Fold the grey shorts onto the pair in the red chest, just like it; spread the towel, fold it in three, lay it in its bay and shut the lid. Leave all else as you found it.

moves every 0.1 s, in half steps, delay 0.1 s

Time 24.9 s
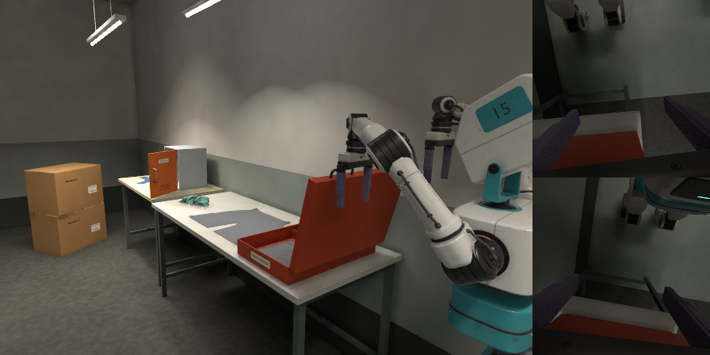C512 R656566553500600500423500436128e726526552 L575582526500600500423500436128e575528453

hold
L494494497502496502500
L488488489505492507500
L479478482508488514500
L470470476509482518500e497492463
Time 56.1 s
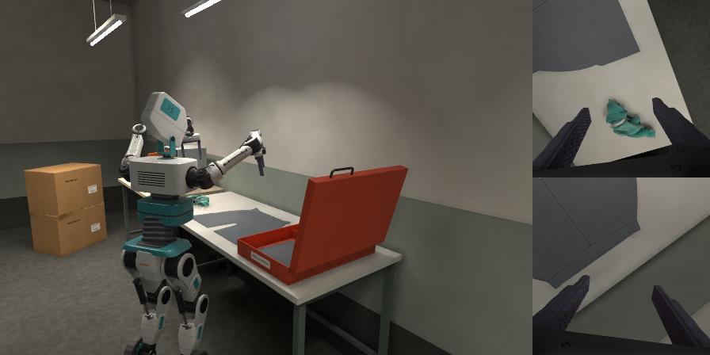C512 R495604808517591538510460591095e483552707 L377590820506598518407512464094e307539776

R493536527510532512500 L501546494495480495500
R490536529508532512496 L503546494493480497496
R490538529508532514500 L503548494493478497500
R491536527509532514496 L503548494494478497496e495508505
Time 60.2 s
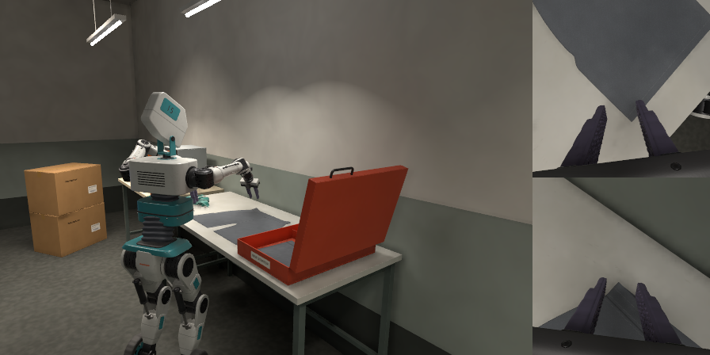C512 R481661849520584550593500462045e463587742 L381662811517598498491500400045e305565791

R498564502 L501568486e501548515
R496562501 L499564485
R496552501 L498554487
R500538500500502498500 L499540494
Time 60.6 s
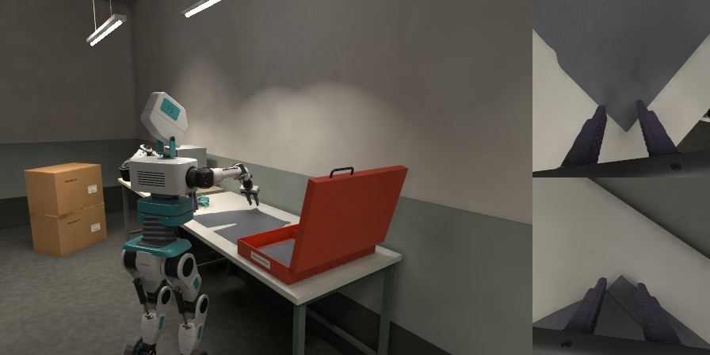C512 R480675849520584550593500462045e460596744 L381676808517598498491500400045e306574793

R500526500 L500528498e501522504
R498520500500500500500 L500520498e499522504
R500514500 L500514500e495520503
R500510500 L500510500
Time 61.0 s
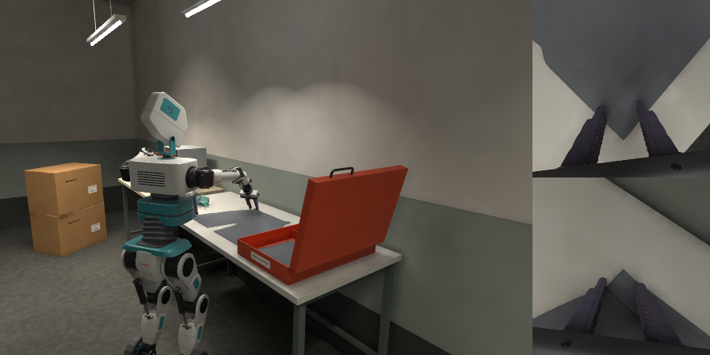C512 R480681849521584550592500462045e457600745 L381682807517598498491500400045e306578794

R500508500 L500508502
R500506500
R500504500 L500504500
hold
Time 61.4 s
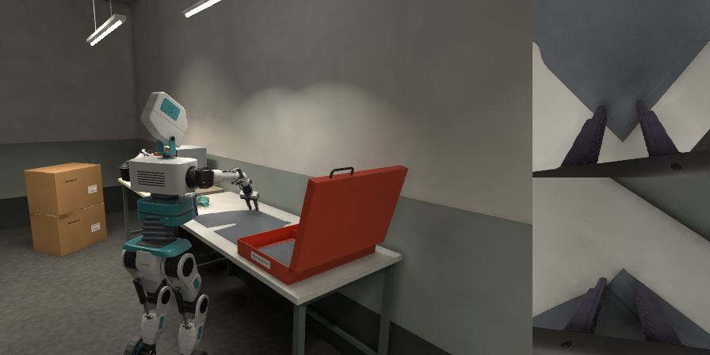C512 R480682849521584551592500462045e457601745 L381683807517598498491500400045e306579794

hold
R500506500 L500506500
R500510500 L500510500
hold
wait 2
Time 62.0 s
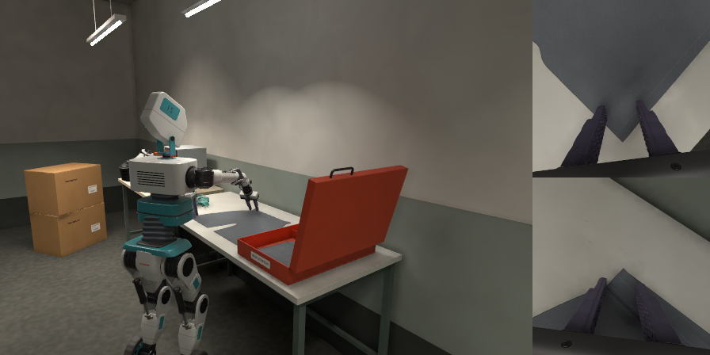C512 R480682849521583551592500462045e457601745 L381683807517598498491500400045e306579794

R500508500498500502495 L500508500500500500494
R500506500498500502490 L500506500500500500490
R500506500500500500500
hold
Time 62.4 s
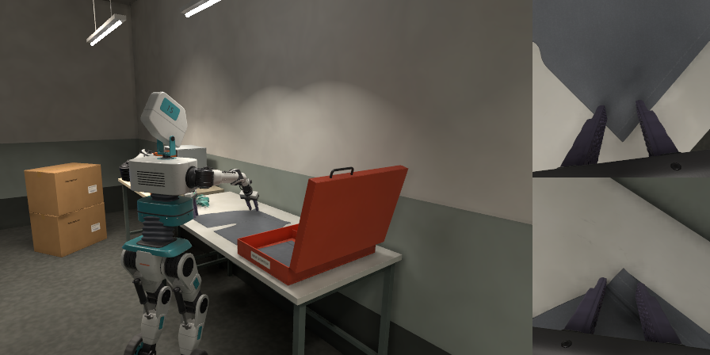C512 R480682849521584550592500462045e456601745 L381683807517598498491500400042e306579794

hold
R500506500498500502497 L498506502500500500497
hold
R498506498500500500500
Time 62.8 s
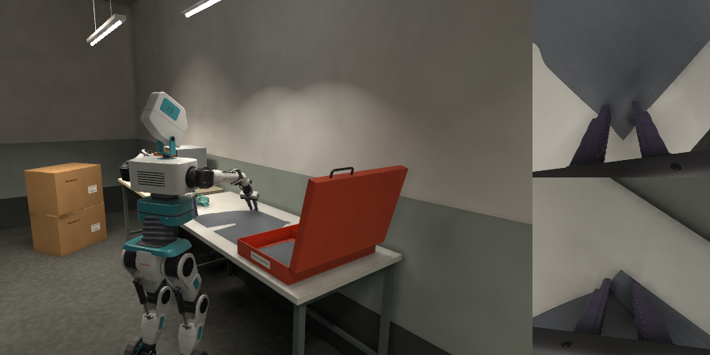C512 R480682849521584550592500462033e456601745 L381683807518598498491500400033e306579794

hold
R500506500
hold
R500506500500500500496 L498506502502500500495
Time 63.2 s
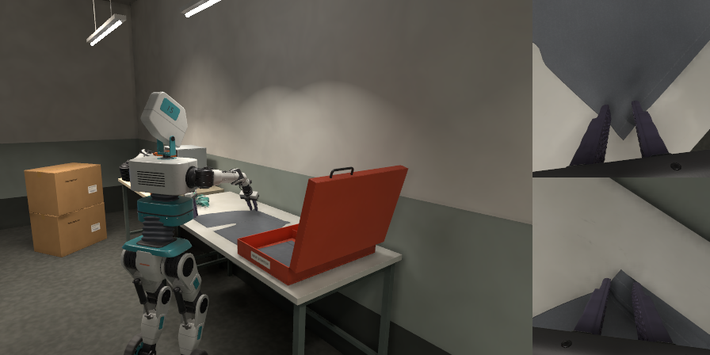C512 R480682849521584550592500462033e456601745 L381683807518598498491500400033e306579794

hold
hold
hold
R500506500498500502500
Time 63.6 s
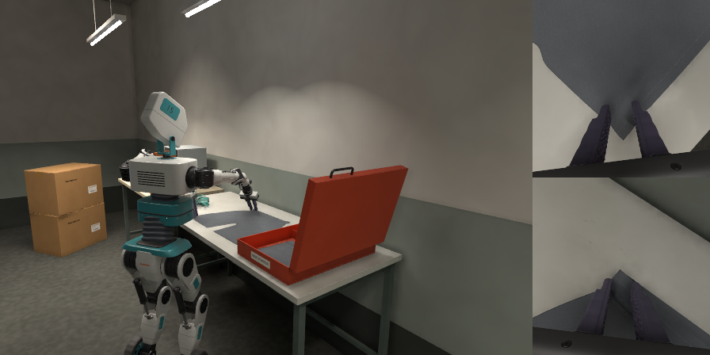C512 R480682849522583551592499462029e457601745 L381683807518598499491500400028e306579794

hold
hold
hold
R500506498500500500493 L500508502500500502494
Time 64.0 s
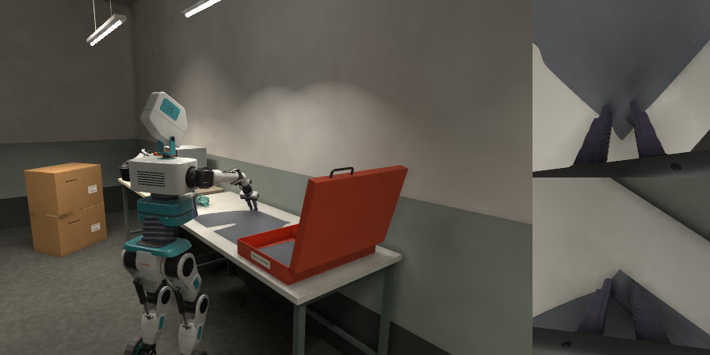C512 R480682849521584550592500462029e456601745 L381683807518598499491500400028e306579794

hold
hold
R500506500500500500504
R500506500500500500504
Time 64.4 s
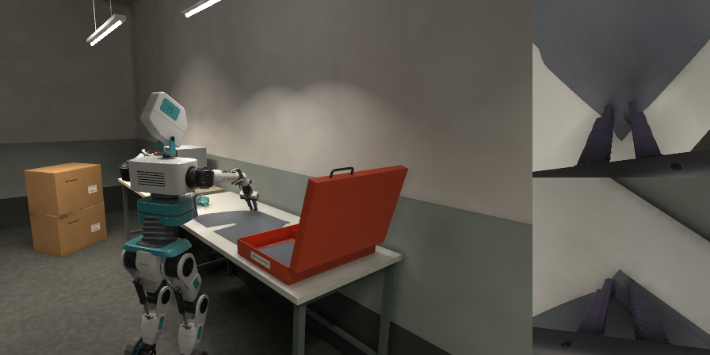C512 R480682849521583551592500462022e457601745 L381683807517599498491500400022e306579794

hold
hold
R500506500498500502504 L498506500500500500494
hold
R500506500500500500490
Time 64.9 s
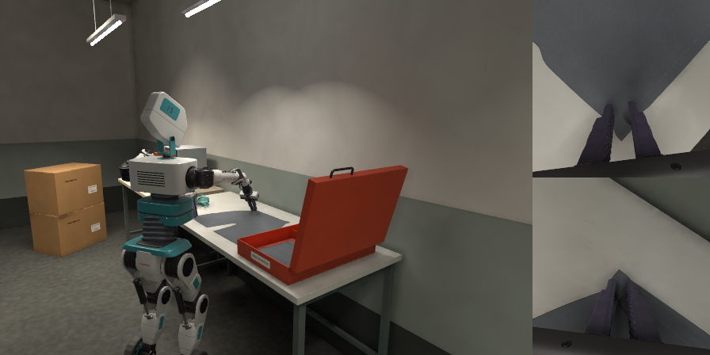C512 R480682849521584550592500462018e456601745 L381683807517598498491500400022e306579794

R500506500500500500491
R504506499500500500511
hold
hold
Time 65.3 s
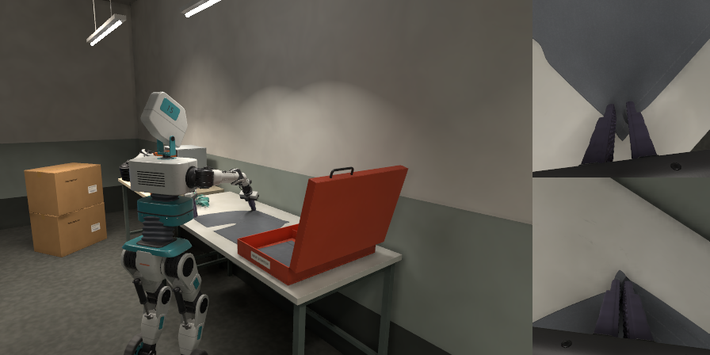C512 R480682849521584551592500462006e457601745 L381683807517598498491500400017e306579794

hold
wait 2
R500506498498500500493 L498506502500500500494
hold
hold
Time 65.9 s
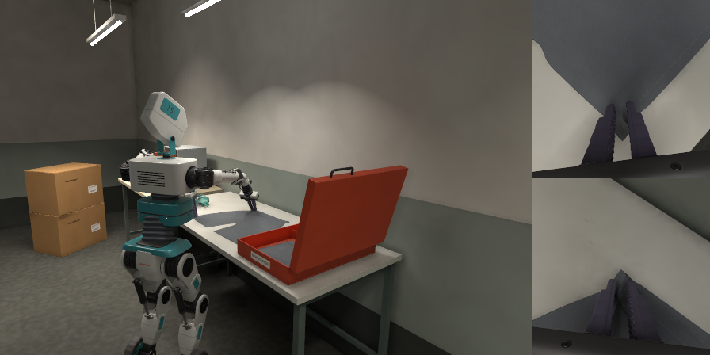C512 R480682849521584551593500462017e457601745 L381683807518598498491500400017e306579794

R502506498498500500504
hold
hold
hold
R500506498500502500496 L498508500500500502496
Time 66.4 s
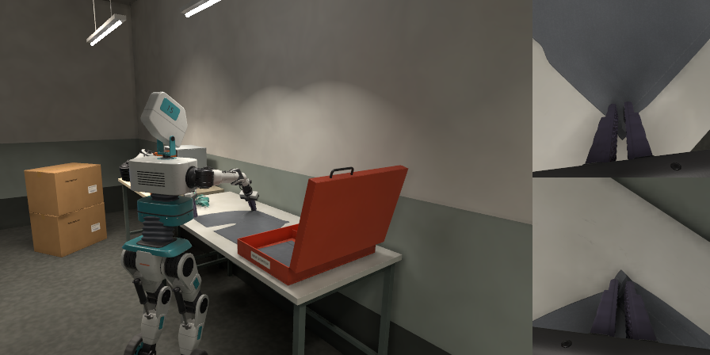C512 R480682849521584550593500462011e456601745 L381683807518598498491500400011e306579794

hold
hold
hold
hold
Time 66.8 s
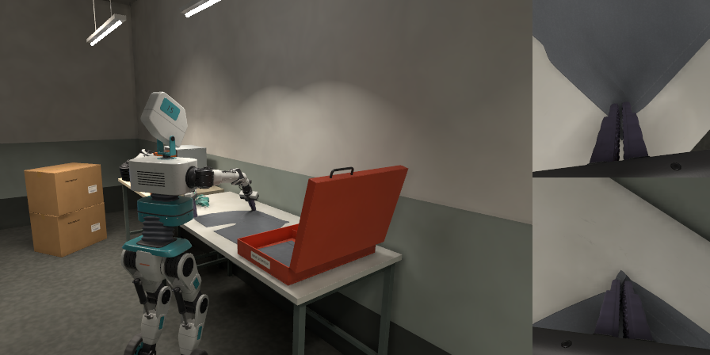C512 R480682849522584551592500461006e457601745 L381683807517598498491500400005e306579794

hold
R502506500498500502495 L498506502500500500495
hold
R502506498500500500500
L498508500
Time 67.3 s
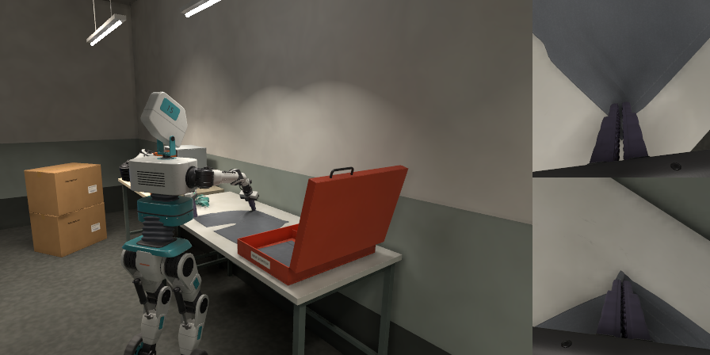C512 R480682849521584550592500462003e456601745 L381683807518598499491500400004e306579794

hold
hold
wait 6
Le496512501
Le489526502
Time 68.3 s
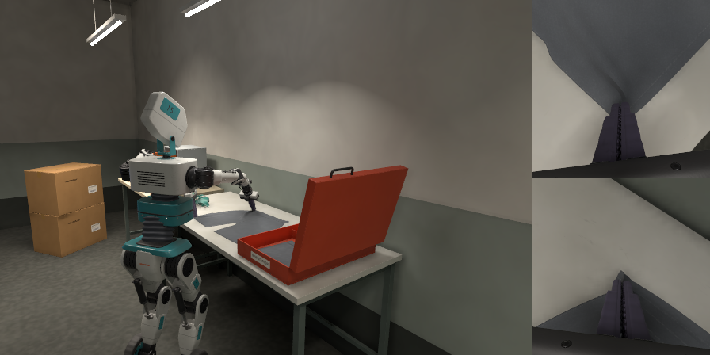C512 R480682849521584551592500462003e457601745 L381683807518598499491500400002e305580794

Le481538502
Le479546502
L498506500e482542500
R505498497 L501494496e492518498
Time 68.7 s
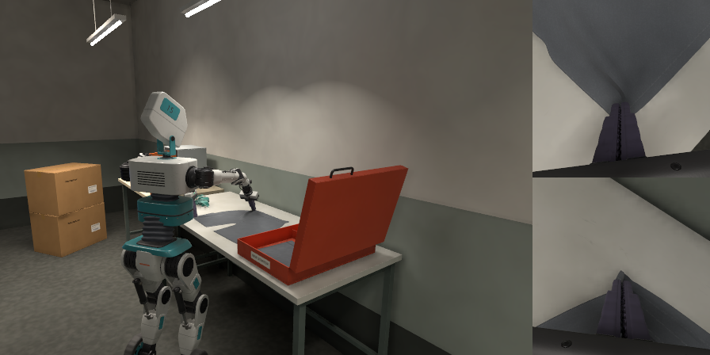C512 R480682849521584551592500462003e456601745 L381683807518598499491500400002e301588794

R507488493 L504480491
R510476490502500498500 L511462486500502502500
R511466486 L514448480
R513464484502500498500e538466481 L517444477500500502500
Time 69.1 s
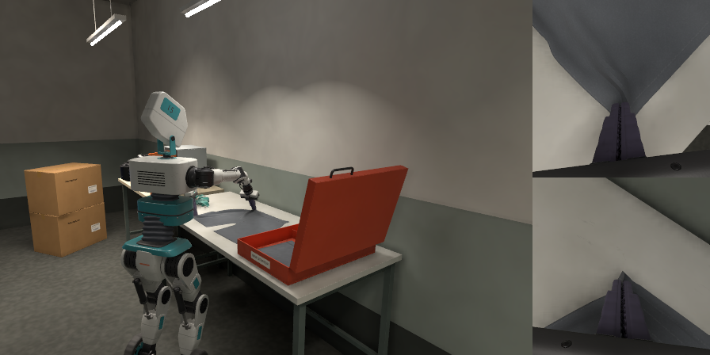C512 R481678848521583551592500462003e463594742 L383677805517599499490500400002e302585794

R513464484 L517446475
R513466484502498498500 L517448473500500502500
R514466482 L520450471
R514468480502500498500e534480472 L522450470500500502500
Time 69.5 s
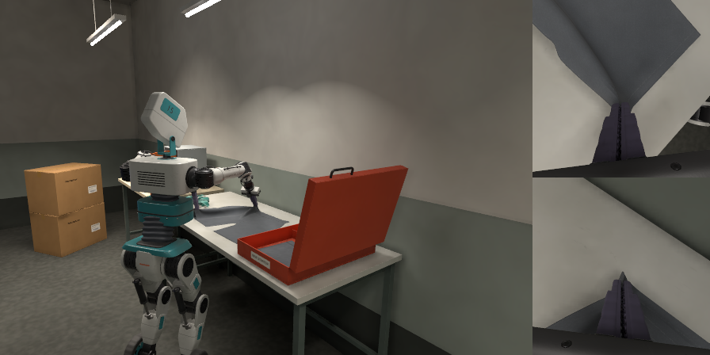C512 R484670844522582553593499462003e470587737 L387665799516599499490500400002e304579794

R516468481504500499500 L522452470497500504500
R516470481 L525452468
R516470479502500498500 L525454468
R516470479502502498500 L525456466e526468493
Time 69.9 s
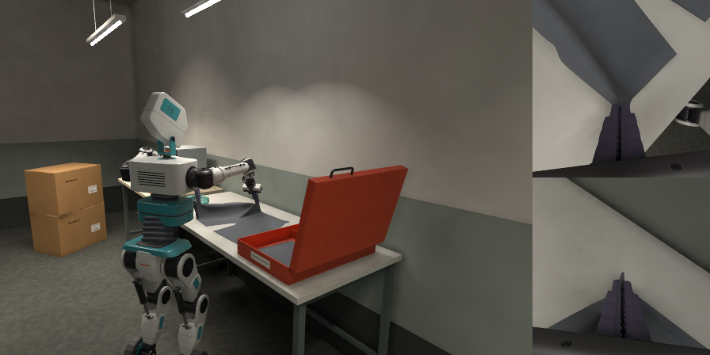C512 R487663839523580555593500462003e477582731 L392654792515599498490499400002e309573793

R516472479504500499500 L525456466500500502500
R517474477 L528458463
R519474477502500498500e527492467 L528458463
R519474477504500499500e530498463 L527460465
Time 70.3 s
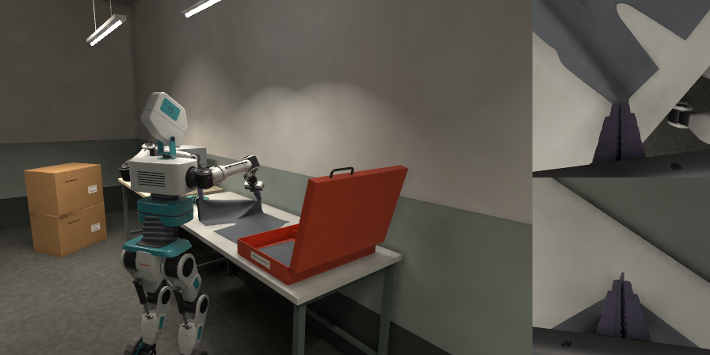C512 R491657834524579557593500462003e482578724 L398644784514599498491499400002e315566791

R519476475504500499500e525492466 L528460463500500502500
R519474475e521488467 L530460461
R519474475502500498500 L530462459
R519474475504500499500 L528460461
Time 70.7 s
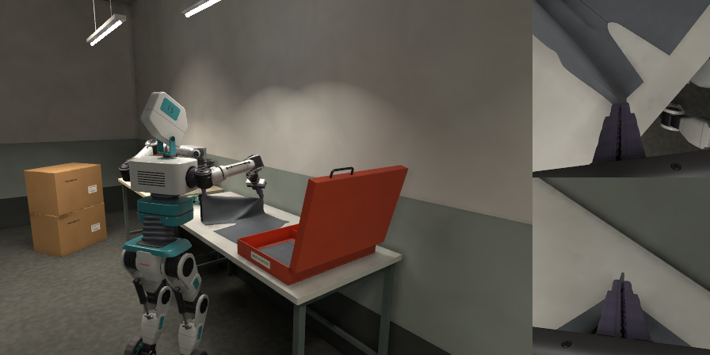C512 R495651829524577559593500462003e488576717 L405635776513599498490499400002e323561788

R519474473 L530458461
R519474473502500498500 L530460459502500502500
R519476473504500499500 L531464457
R521480474504500499500 L531470455
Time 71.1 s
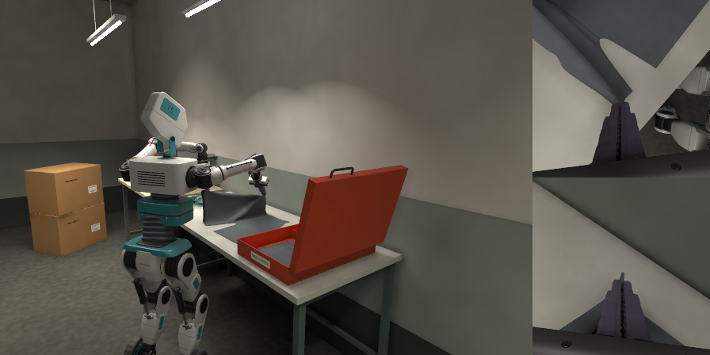C512 R499645823525575561593500462003e492574708 L412626767512599499491500400002e331556784

R521486474502500498500 L533478455
R522494472502500498500 L533490455
R522498470504500499500 L533498454500500502500
R524500470504500499500 L536500452
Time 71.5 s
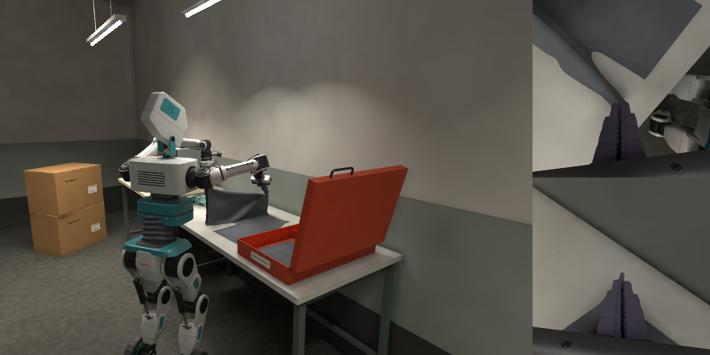C512 R504643817526573563593500462003e495575700 L419622757511599499491500400002e341554779

R524500470502500498500 L536500452
R522500470502500498500 L536500452
R522500470505500497500e512516458 L536500452500500500500
R521502474e511518465 L531502457
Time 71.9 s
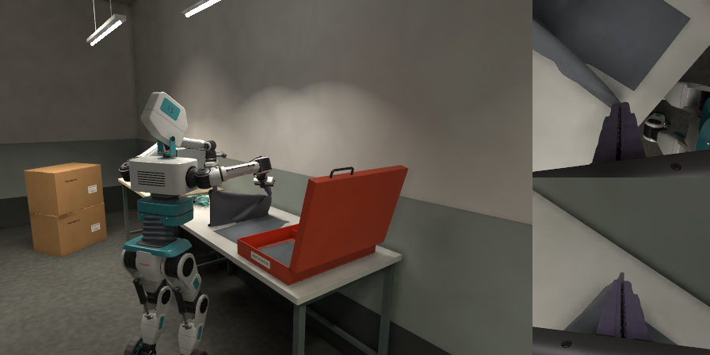C512 R509642810527571565593500462003e498577692 L427622746510599499491500400002e351553772

R516502481 L523502468
R508500491 L511500484498500500500
L503500496
hold
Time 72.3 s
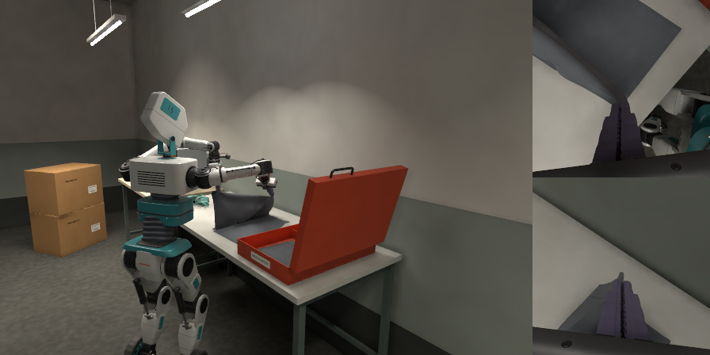C512 R512643806527570566593500462003e499578688 L431623740510599499491500400002e355553769

hold
hold
hold
hold
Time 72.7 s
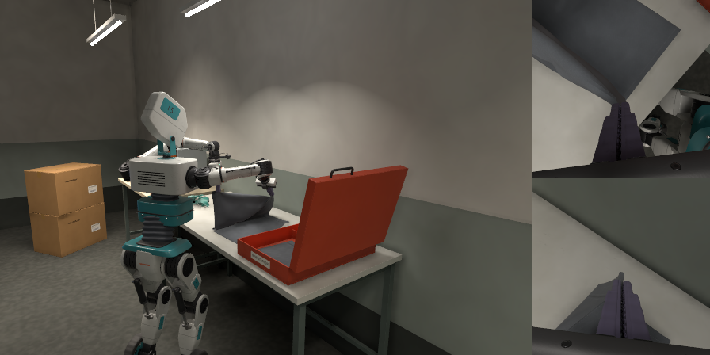C512 R512643806527570566593500462003e499578689 L431623740510599498491499400002e355553770

L498500498
hold
hold
hold
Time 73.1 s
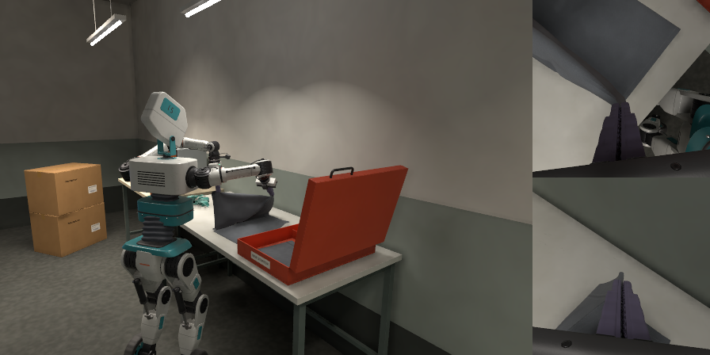C512 R512643806527570566593500462003e499578689 L431623740510599498491499400002e355553770

hold
hold
hold
hold
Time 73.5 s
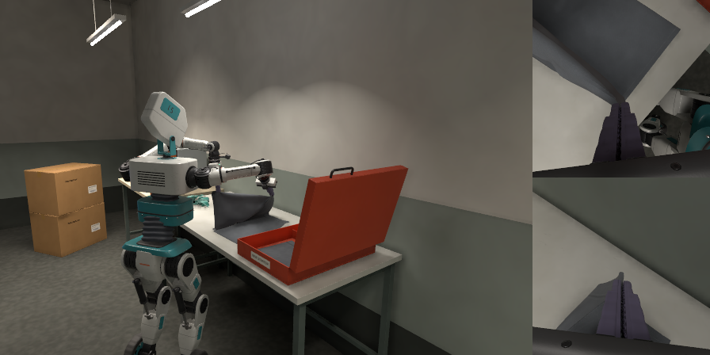C512 R512643806527570566593500462003e499578689 L431623740510599498491499400002e355553770

L500500500
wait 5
R500500502 B499500498
R497500504 L498500502 B499500496
R495498503 B500500495
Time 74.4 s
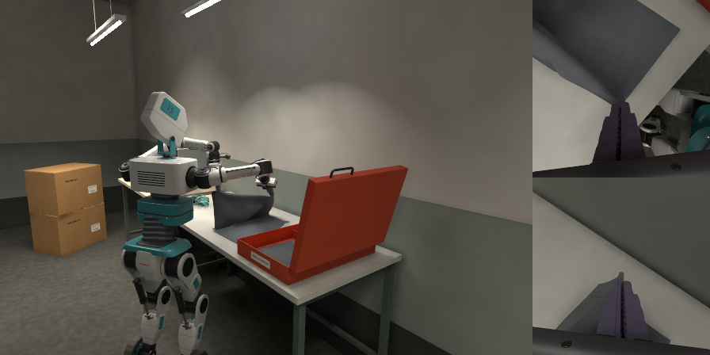C512 R512643806527570566592500462003e499578688 L431623740510599498490499400002e355553769

R494500509 L497498504500498500500 B500500494
R491500513502498500500 L497500507 B500500492
R489500514502496500500 L495500507500498500500 B500500490
R487498516500496500500 L493500507500496500500 B500500488
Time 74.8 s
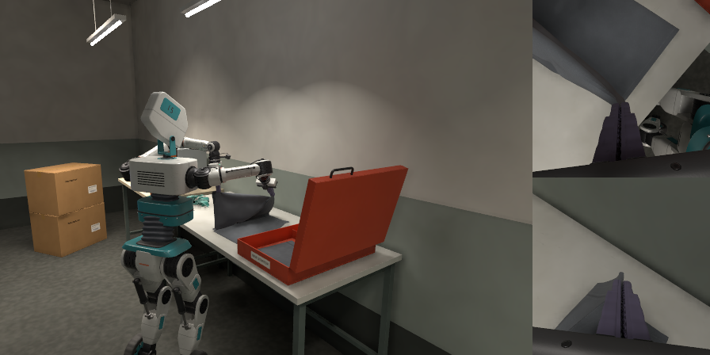C512 R513643804528570566592500461003e499578686 L432623739510599498489499401002e356553770

R486500520500496500500 L492498509500496502500 B500500487
R483500523500496498500 L492498511500496502500 B500500486
R478500528500496498500 L489500512500494500500 B500500485
R476498530500494500500 L487500514500494500500 B500500483
